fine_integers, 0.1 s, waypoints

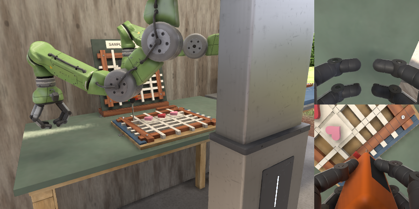R 449 138 1056, -1 -1 -100, -76 65 0, 19, tips 19 -18 145, 18 18 145, -18 17 145, -18 -18 145. L 371 485 965, 0 0 -100, -21 98 0, 14, tips 19 15 131, 18 -15 131, -18 -15 131, -18 15 130. Base. Camera -432 502 1210, 85 -48 -24, -50 -87 -3
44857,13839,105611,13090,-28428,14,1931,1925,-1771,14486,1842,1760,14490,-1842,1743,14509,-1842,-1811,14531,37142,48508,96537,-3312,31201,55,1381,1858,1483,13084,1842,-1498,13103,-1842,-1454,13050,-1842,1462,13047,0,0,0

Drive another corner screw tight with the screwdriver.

53147,13830,105730,12598,-28835,-16,420,1855,351,13481,1942,-1523,12703,-1742,-1554,12809,-1742,1598,12729,37054,48452,96580,-3315,31204,50,1508,1857,1478,13084,1842,-1506,13096,-1842,-1465,13046,-1842,1472,13040,6,22,-1
